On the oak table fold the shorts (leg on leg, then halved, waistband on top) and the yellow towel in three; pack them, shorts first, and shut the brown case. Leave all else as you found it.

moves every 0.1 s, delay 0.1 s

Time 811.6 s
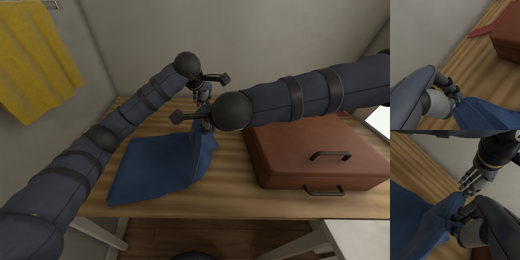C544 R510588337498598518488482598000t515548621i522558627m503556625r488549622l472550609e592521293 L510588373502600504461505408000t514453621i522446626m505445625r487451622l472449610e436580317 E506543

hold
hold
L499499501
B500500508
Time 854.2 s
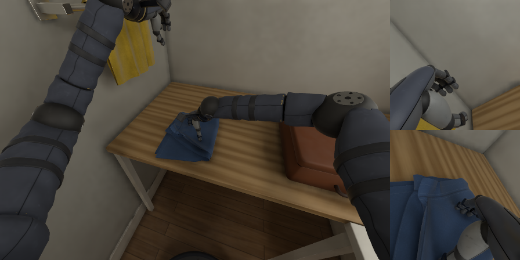C544 R501623373500600501461499592096t515490623i522603625m504603625r487604621l472603603e576551308 L474532401514583555479556420047t515484624i521422625m504422625r487422622l473420609e420562316 E506543

R500501500
hold
R500501499
R500502500
R500502500
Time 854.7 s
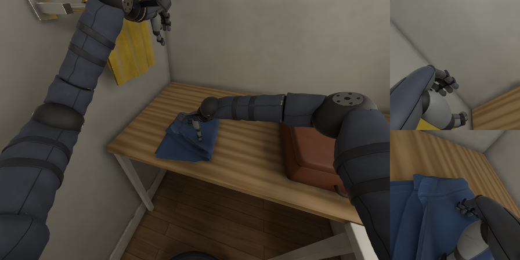C544 R501623373500600501461499592096t515490623i522603625m504603625r487604621l472603603e576551308 L474532401514583555479556420047t515484624i521422625m504422625r487422622l473420609e420562316 E506543

hold
R500501500
R500502500
hold
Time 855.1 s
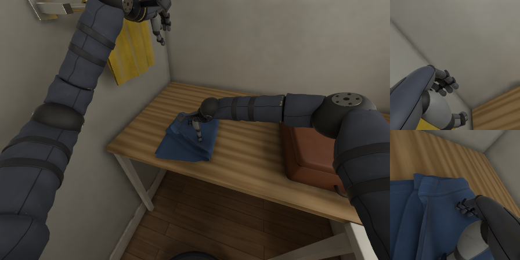C544 R501624373500600501461499592096t515490623i522603625m504603625r487604621l472603603e576551309 L474532401514583555479556420047t515484624i521422625m504422625r487422622l473420609e420562316 E506543

Rt500501500
Rm501501499
Ri499500500
Rm501501500
R500501500
hold
R500502500t501503500
Rt501504501
R500502500
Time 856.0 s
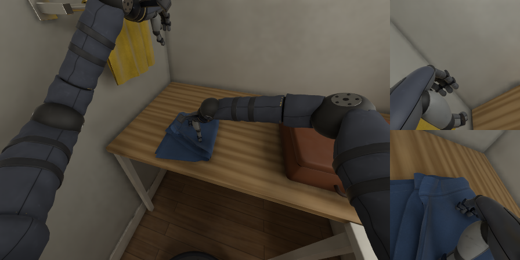C544 R501624373500600501461499592096t515491623i521604625m504604625r487604621l472603603e576551309 L474532401514583555479556420047t515484624i521422625m504422625r487422622l473420609e420562316 E506543

R499502500
R498502501i500499500m500499500
R496502502i500498500
R493502502i500497500
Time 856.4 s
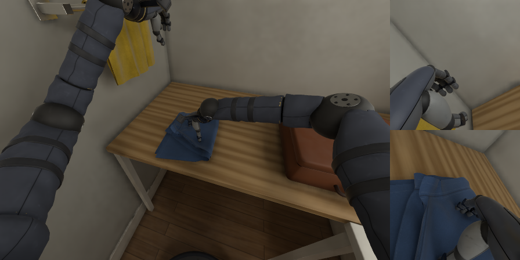C544 R501624374500600501462499592096t515492624i521602625m504603625r487604621l472603603e575552309 L474532401514583555479556420047t515484624i521422625m504422625r487422622l473420609e420562316 E506543

R491503503i500497501m500500501
R489502503i501496501
R488502503i501496501
R488502503i501495501m500502500
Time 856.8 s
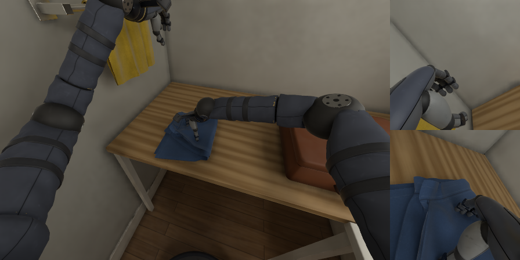C544 R497624375500600501462499592093t515492624i521598626m504602626r487604621l472603603e571553310 L474532401514583555479556420047t515484624i521422625m504422625r487422622l473420609e420562316 E506543

R488502503i500496501
R489503503i500495501
R490503503i500496501
R493503502t502502500i501496501m500503499
